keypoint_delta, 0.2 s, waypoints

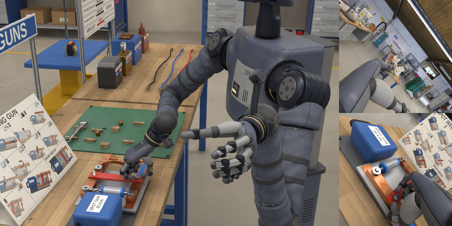R -113 818 1287, 0 100 1, -97 0 -24, 15, tips 17 26 106, 17 68 108, 7 44 74, -10 40 63, -22 39 56. L 53 371 689, -92 -4 -40, -40 11 91, 96, tips 15 12 123, 21 -106 124, 4 -106 125, -13 -107 122, -28 -104 102. Base. Camera 872, 0 41 91, 100 1 0

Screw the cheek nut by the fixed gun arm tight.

R499500500487500525516501473t500499500i500501500m500500500r500500502l500500502 L499500501501500500501499500 B500500500
